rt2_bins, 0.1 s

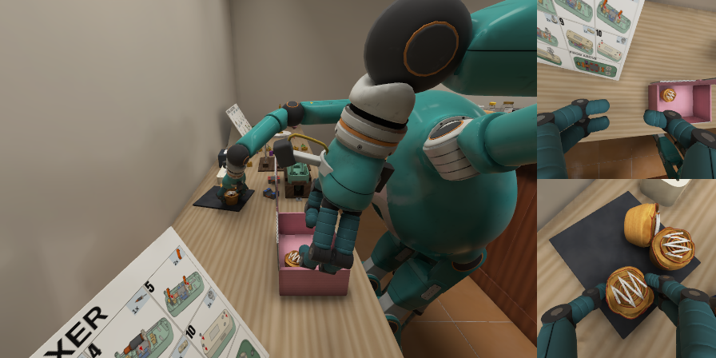R 637 -96 36, 25 -44 -86, -78 -61 8, 46, tips 0 -32 146, 12 31 147, -12 30 147. L 407 480 274, 29 -17 -94, -6 -99 16, 40, tips 0 29 129, 12 -28 130, -12 -28 130. Base. Camera 446 743 479, 5 -91 -40, -100 -4 -3

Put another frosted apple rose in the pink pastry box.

0 127 129 134 128 128 128 170 128 128 128 128 128 128 128 128 128 128 128 128 128 128 128 175 128 128 128 128 128 128 128 128 128 128 128 128
